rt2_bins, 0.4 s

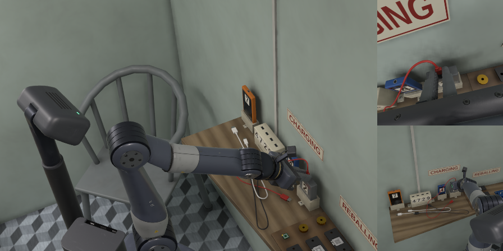R 374 -330 120, 59 -50 -63, -65 -76 0, 11. Base. Camera -796 -705 1475, 62 39 -68, 44 -89 -11

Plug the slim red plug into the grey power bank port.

0 128 129 129 128 128 128 255 128 128 128
